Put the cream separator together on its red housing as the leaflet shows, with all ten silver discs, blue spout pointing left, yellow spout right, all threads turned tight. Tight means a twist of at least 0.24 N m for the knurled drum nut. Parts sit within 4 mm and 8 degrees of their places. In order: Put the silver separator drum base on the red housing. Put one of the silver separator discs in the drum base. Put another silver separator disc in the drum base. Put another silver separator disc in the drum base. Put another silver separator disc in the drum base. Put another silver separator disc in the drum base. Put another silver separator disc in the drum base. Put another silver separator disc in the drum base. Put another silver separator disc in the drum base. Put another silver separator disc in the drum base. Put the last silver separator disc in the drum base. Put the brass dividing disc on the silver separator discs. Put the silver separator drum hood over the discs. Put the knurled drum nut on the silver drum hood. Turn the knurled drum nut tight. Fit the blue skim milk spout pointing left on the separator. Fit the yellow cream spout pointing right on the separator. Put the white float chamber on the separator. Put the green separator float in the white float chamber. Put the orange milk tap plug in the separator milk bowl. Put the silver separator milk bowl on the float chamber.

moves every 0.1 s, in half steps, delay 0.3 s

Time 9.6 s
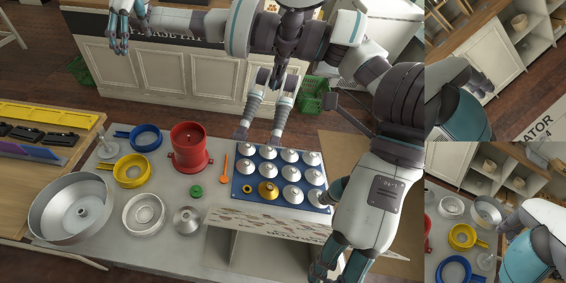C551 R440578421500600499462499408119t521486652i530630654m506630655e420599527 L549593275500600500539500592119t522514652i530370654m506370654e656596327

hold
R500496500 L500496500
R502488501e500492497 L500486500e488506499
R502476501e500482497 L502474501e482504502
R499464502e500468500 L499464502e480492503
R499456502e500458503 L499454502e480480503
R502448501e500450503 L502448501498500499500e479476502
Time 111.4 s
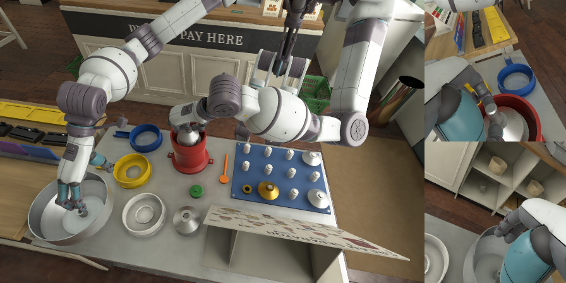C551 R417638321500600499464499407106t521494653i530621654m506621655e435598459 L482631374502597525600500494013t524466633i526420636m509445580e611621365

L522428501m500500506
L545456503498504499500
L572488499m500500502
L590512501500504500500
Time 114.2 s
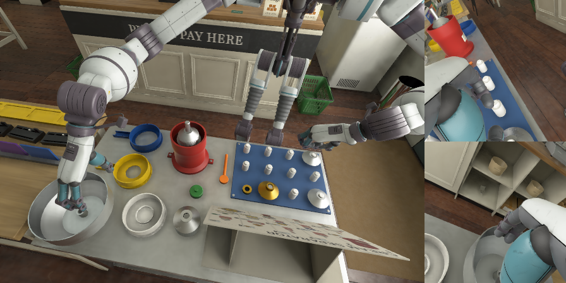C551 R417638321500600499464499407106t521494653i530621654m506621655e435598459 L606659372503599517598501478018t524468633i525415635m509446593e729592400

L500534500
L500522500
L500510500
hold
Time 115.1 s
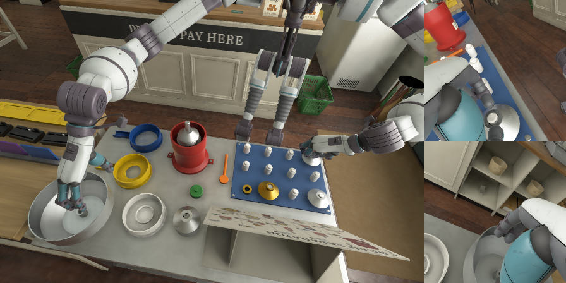C551 R417638321500600499464499407106t521494653i530621654m506621655e435598459 L608669372503598517597501478016t524467633i525416635m509446593e729594403

Lt500502500i500501500
L500502500t500500499i500502499m500500499
Lt500498498i500504498m500500496
Lt501495498i501505498
Lt501496499m500500496
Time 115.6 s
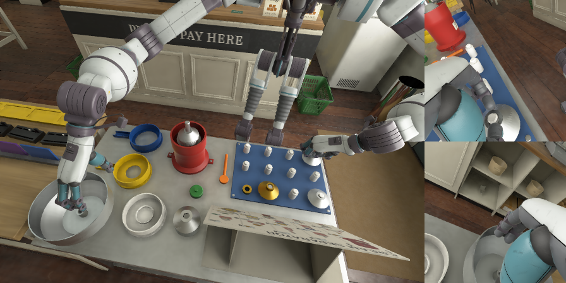C551 R417638321500600499464499407106t521494653i530621654m506621655e435598459 L608669372503599517597501478013t524466633i526420635m509446592e729594403

Lt500496499i501506498m500500496
Lt500495499m500500496
Lm500500496
hold
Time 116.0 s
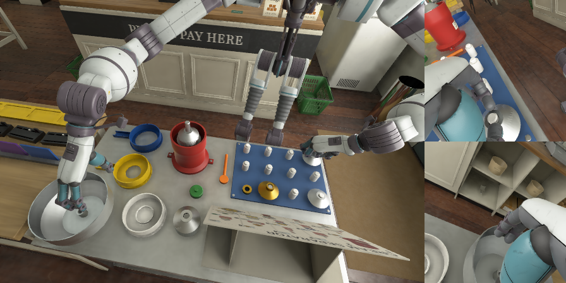C551 R417638321500600499464499407106t521494653i530621654m506621655e435598459 L608669372503599517597501478012t525465633i526420635m509446586e729594403

Lm500500496
hold
hold
L501498498m500499498
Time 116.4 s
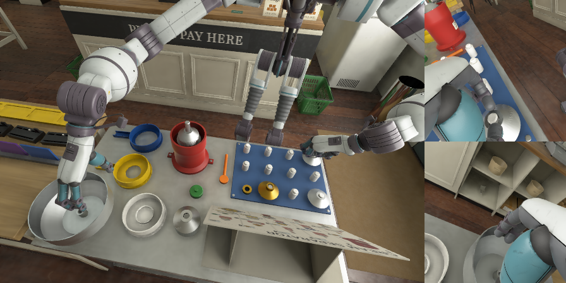C551 R417638321500600499464499407106t521494653i530621654m506621655e435598459 L608669372503599517597501478012t524465633i526420635m509445582e729594403

L501490498
L500472500
L497456500
L484444501
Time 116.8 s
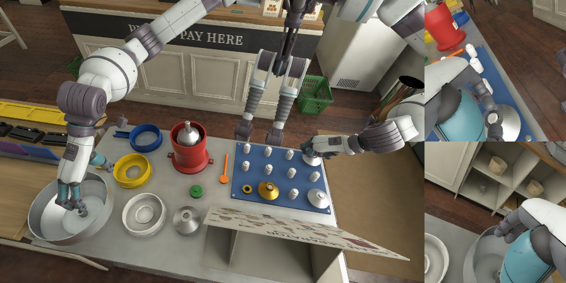C551 R417638321500600499464499407106t521494653i530621654m506621655e435598459 L608668372503598517597501478012t524465633i526420635m509445579e729594403

L464440502
L437442499
L415448498
L404452500
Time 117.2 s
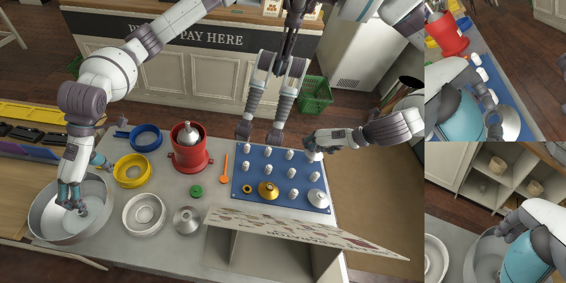C551 R417638321500600499464499407106t521494653i530621654m506621655e435598459 L603655372503599517597501478012t524465633i526420635m509445579e729592400

L401454501
L400454502
L401456501
L400456500498500499500
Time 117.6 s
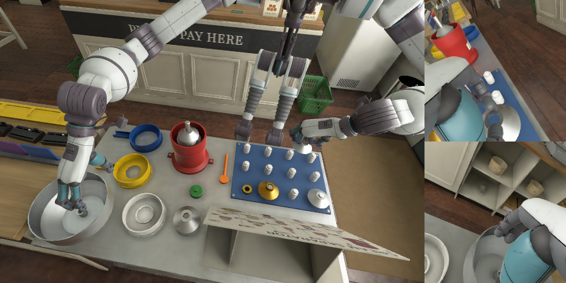C551 R417638321500600499464499407106t521494653i530621654m506621655e435598459 L583645372503598517597501478012t524465633i526420635m509445579e713606391

L400456500
L401456501500500500500
L401456501
L401456501
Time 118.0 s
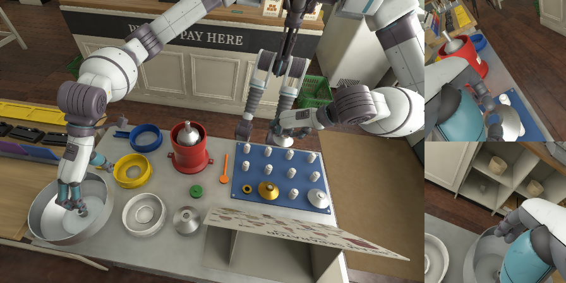C551 R417638321500600499464499407106t521494653i530621654m506621655e435598459 L564636373504598517597500477012t524465633i526420635m509445579e691617379

L401456501
L401456501
L400454502
L400458502
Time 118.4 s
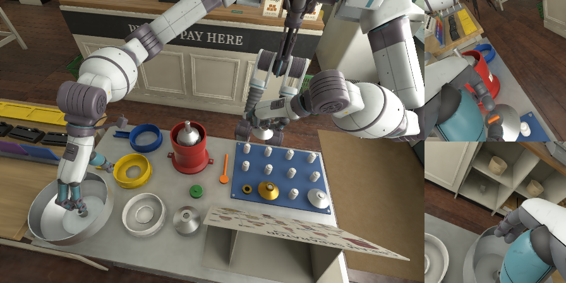C551 R417638321500600499464499407106t521494653i530621654m506621655e435598459 L543627373505598517597499477012t524465633i526420635m509445579e666620368

L400462502500500500500
L398468501
L397474500
L394482501
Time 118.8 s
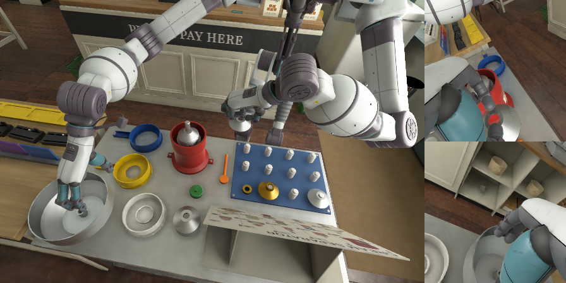C551 R417638321500600499464499407106t521494653i530621654m506621655e435598459 L519617374505598518597499477012t524465633i526420635m509445579e642618361

L394490501
L394500501
L400512502
L426526501497500500500
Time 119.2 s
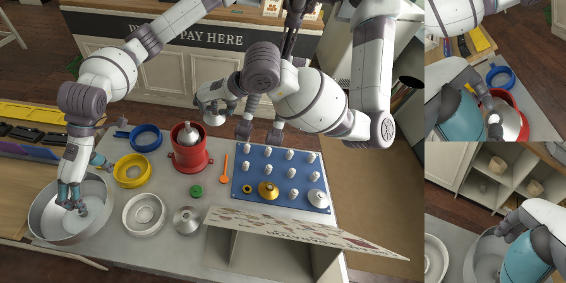C551 R417638321500600499464499407106t521494653i530621654m506621655e435598459 L496614375506598518597499477012t524465633i526420635m509445579e619614358

L456538500
L482540497
L498536499
L503522500
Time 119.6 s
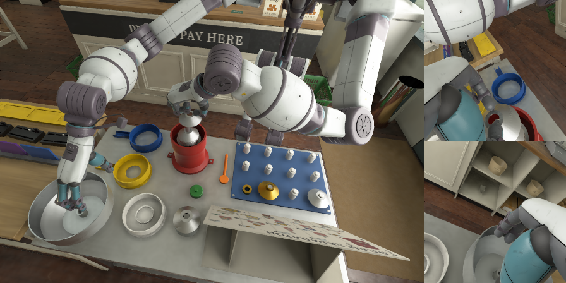C551 R417638321500600499464499407106t521494653i530621654m506621655e435598459 L482618375507598517597497477012t524465633i526420635m509444579e605613360

hold
hold
hold
L501508498497500500500
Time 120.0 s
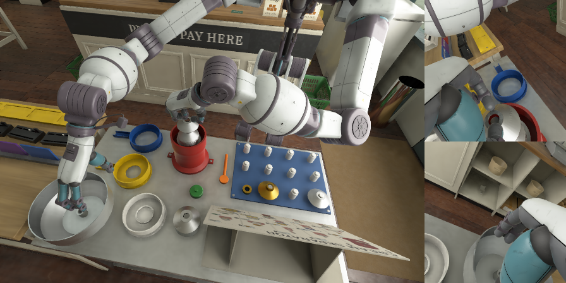C551 R417638321500600499464499407106t521494653i530621654m506621655e435598459 L482623375506598517597498477012t524465633i526420635m509445579e606615361

L501514498496500499500
L500518500
L499520502
L500532500
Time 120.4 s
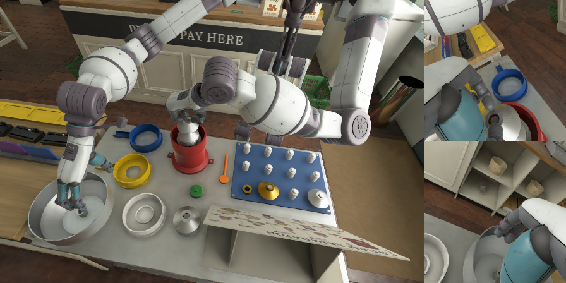C551 R417638321500600499464499407106t521494653i530621654m506621655e435598459 L482625375506599515597498477012t524465633i526420635m509444579e607615361

L500538500
L500536500
L500524500
L500512500
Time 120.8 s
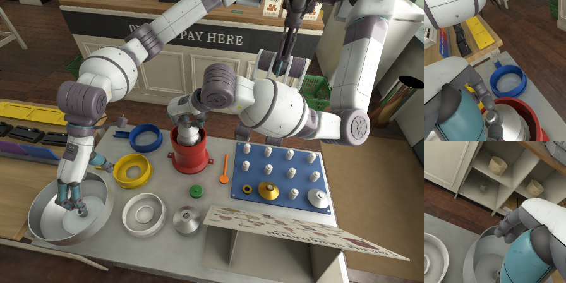C551 R417638321500600499464499407106t521494653i530621654m506621655e435598459 L482632375506599515597498477012t524465633i526420635m509445579e608618363

hold
hold
hold
L500498500t500497499i501503499
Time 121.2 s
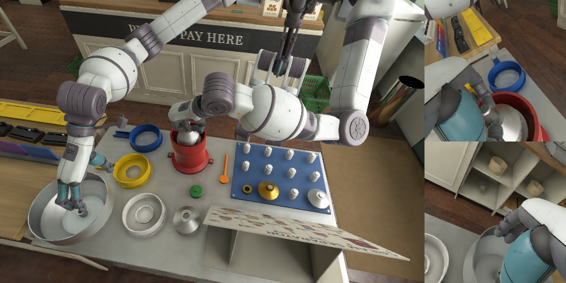C551 R417638321500600499464499407106t521494653i530621654m506621655e435598459 L482635375506599515597498477012t524465633i526420635m509445579e609619364

L500496500t500501500i500501500
L500490500i500499500
L500482500t500501500
L500458500500498500500t500502500i500498500m500500501
L500434500t500503500i499496500m500501506
L502414501500498500500t500502500m500500507
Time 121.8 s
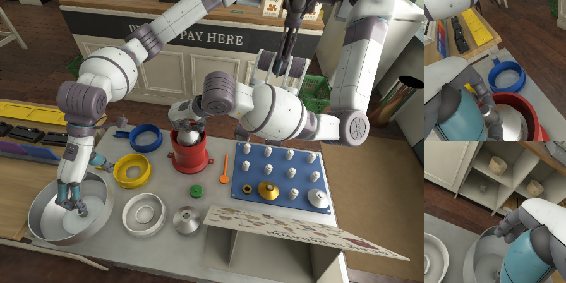C551 R417638321500600499464499407106t521494653i530621654m506621655e435598459 L482633375506599515597498477013t524466633i526420635m509444579e609618364

L506408499m500500507
L521426491500496500500m500500507
L542458483m500501506
L569492473503496500500
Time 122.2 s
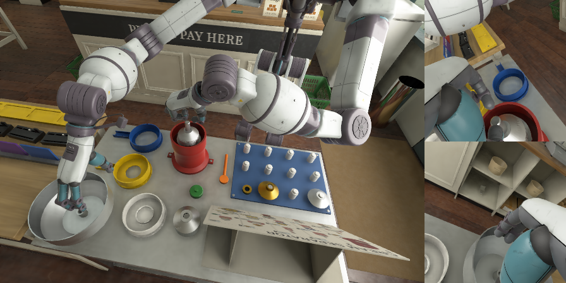C551 R417638321500600499464499407106t521494653i530621654m506621655e435598459 L482616375505599515598498479017t524468633i525416635m509445586e605612359

L588514467m500500502
L594530464500496500500
L594536464500496500500
L593540466
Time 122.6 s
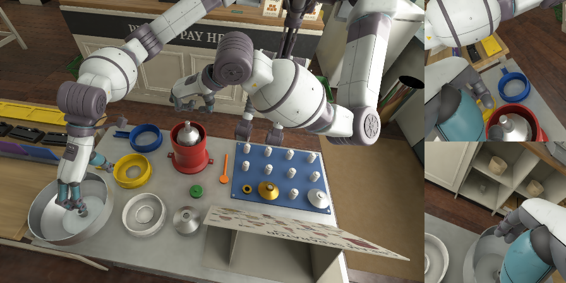C551 R417638321500600499464499407106t521494653i530621654m506621655e435598459 L493611371505599515598498481017t524468633i525416635m509446592e617612357

L592540465501498498500
L593540463501496498500
L593540463
L593540466502498501500
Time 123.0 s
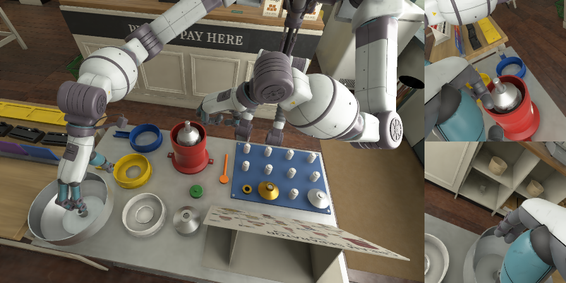C551 R417638321500600499464499407106t521494653i530621654m506621655e435598459 L513619363504599515599499483017t524468633i525416635m509446593e638617359

L593540466502496501500
L594540464
L592538465501498498500
L592538465501496498500
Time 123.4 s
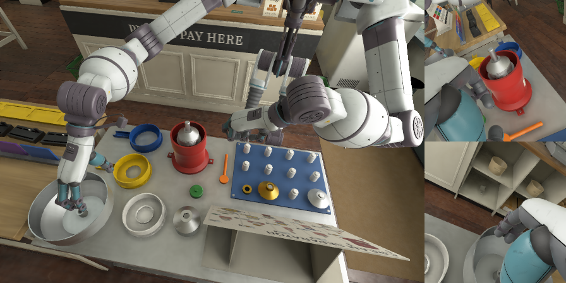C551 R417638321500600499464499407106t521494653i530621654m506621655e435598459 L535628354502599516599500486017t524468633i525416635m509446593e660618364

L592540465
L594540464500498500500e578492539
L594540464500496500500
L592540465
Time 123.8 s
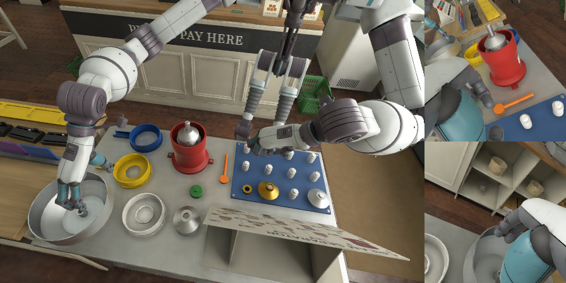C551 R417638321500600499464499407106t521494653i530621654m506621655e435598459 L555637346502599517599500489017t524468633i525416635m509446593e679616370

L592538465500498500500
L592540465500496500500
L593540466
L592544465501496498500
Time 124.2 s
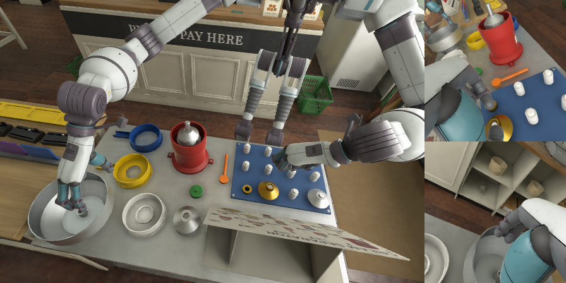C551 R417638321500600499464499407106t521494653i530621654m506621655e435598459 L575645338501599517600501491017t524468633i525416635m509446593e695613378

L588546467500496500500
L567552474
L547556482500498500500
L523554492
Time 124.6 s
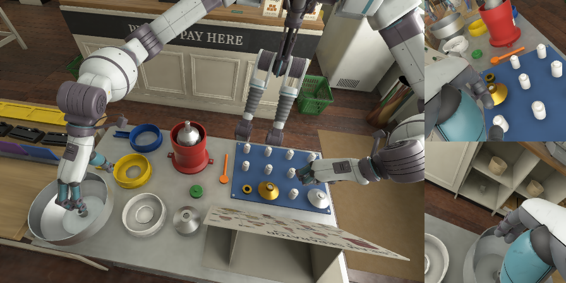C551 R417638321500600499464499407106t521494653i530621654m506621655e435598459 L592653331500599517600501494017t524468633i525416635m509446593e707609385

L507546497
L499534502
L497522500
L500510500
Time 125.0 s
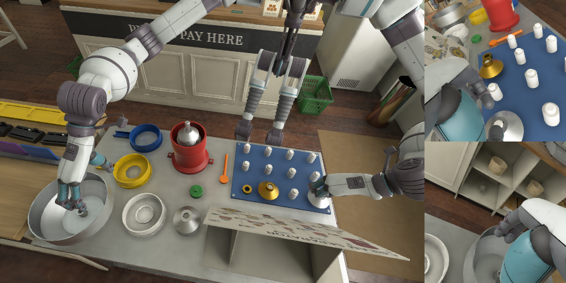C551 R417638321500600499464499407106t521494653i530621654m506621655e435598459 L601665327499599517600502495017t524468633i525416635m509446593e709610389

hold
hold
hold
Lt500498500i500502500
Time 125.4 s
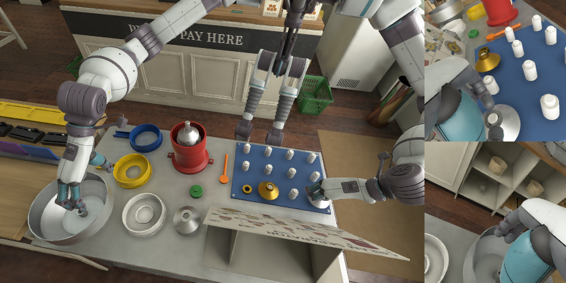C551 R417638321500600499464499407106t521494653i530621654m506621655e435598459 L600669328500599517600501495017t524468633i525416635m509446593e708611389

Lt500495500i501505500
Li501505500
Li501505500
Lt500501499i500501499
Lt500499499i500503498m500500498
